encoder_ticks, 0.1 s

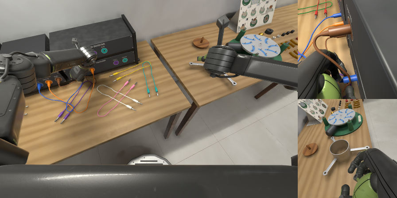R joints 80 53 -86 125 -147 100 -12, 524 -242 268, 70 23 -67, 17 -97 -17, 14, tips 17 27 106, 17 68 108, 6 44 74, -10 40 66, -22 39 59. L joints 81 30 -115 53 -114 76 -11, 619 398 68, 47 10 -88, 51 -84 18, 15, tips 17 -26 107, 17 -68 108, 6 -43 76, -10 -41 69, -21 -39 60. Torso joints 446. Base. Head 0 58. Camera 94 0 639, 52 0 -85, 0 -100 0
2960,2646,1066,3468,372,3185,1910,14,17,27,106,17,68,108,6,44,74,-10,40,66,-22,39,59,2965,2391,742,2656,748,2908,1918,15,17,-26,107,17,-68,108,6,-43,76,-10,-41,69,-21,-39,60,446,0,0,2048,2049,2711

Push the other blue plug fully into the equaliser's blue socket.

2961,2647,1067,3470,373,3187,1911,14,17,26,106,17,68,108,6,44,74,-10,40,66,-22,40,58,3033,2466,711,2857,716,2947,1972,14,18,-25,106,17,-68,108,6,-44,75,-10,-40,67,-21,-39,59,445,0,0,2048,2049,2711
